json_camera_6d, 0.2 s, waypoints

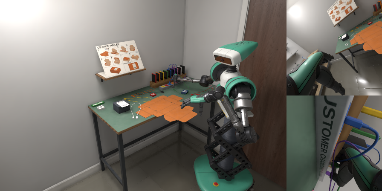R 429 -191 2433, 74 8 66, -61 -31 72, 4, tips 17 34 106, 18 61 108, 6 45 63, -10 43 56, -22 42 51. L 309 92 1288, -19 82 54, 83 43 -36, 96, tips 15 12 123, 21 -106 124, 4 -106 125, -13 -107 122, -28 -104 102. Base. Camera 1763, -4 -91 -42
{"right": {"position": [0.429, -0.191, 2.433], "rotation": [-0.265, 0.946, 0.185, -0.614, -0.314, 0.724], "gripper": 0.004, "thumb": [0.017, 0.034, 0.106], "index": [0.018, 0.061, 0.108], "middle": [0.006, 0.045, 0.063], "ring": [-0.010, 0.043, 0.056], "little": [-0.022, 0.042, 0.051]}, "left": {"position": [0.309, 0.092, 1.288], "rotation": [0.530, -0.377, 0.759, 0.827, 0.429, -0.364], "gripper": 0.096, "thumb": [0.015, 0.012, 0.123], "index": [0.021, -0.106, 0.124], "middle": [0.004, -0.106, 0.125], "ring": [-0.013, -0.107, 0.122], "little": [-0.028, -0.104, 0.102]}, "base": [0.000, 0.000, 0.000]}

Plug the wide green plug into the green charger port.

{"right": {"position": [0.430, -0.190, 2.434], "rotation": [-0.264, 0.947, 0.185, -0.613, -0.312, 0.726], "gripper": 0.000, "thumb": [0.019, 0.047, 0.099], "index": [0.020, 0.048, 0.101], "middle": [0.006, 0.046, 0.063], "ring": [-0.010, 0.043, 0.056], "little": [-0.021, 0.041, 0.051]}, "left": {"position": [0.309, 0.092, 1.289], "rotation": [0.530, -0.377, 0.760, 0.827, 0.429, -0.364], "gripper": 0.096, "thumb": [0.015, 0.012, 0.123], "index": [0.021, -0.106, 0.124], "middle": [0.004, -0.106, 0.125], "ring": [-0.013, -0.107, 0.122], "little": [-0.028, -0.104, 0.102]}, "base": [0.000, 0.000, 0.000]}
